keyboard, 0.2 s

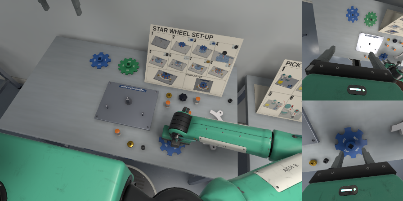R 104 771 212, 0 100 0, 98 0 -22, 58. L -301 389 565, 0 100 0, 98 0 -21, 110. Base. Camera 825, 1 88 47, 100 -1 0

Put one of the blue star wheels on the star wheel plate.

R> f1 w1
